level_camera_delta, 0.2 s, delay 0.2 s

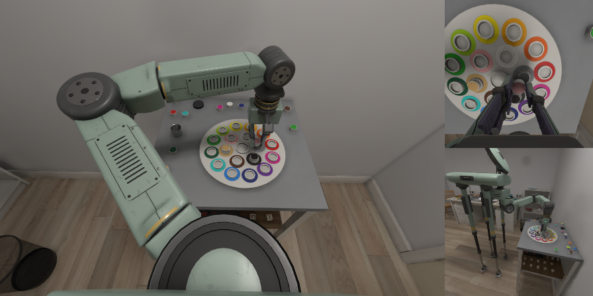R 116 459 383, 1 100 0, 100 -1 -2, 24. Base. Head 1 53. Camera 1325, 0 80 60, 100 0 0

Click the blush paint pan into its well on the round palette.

R427502542500500501476 B500500500 E499500
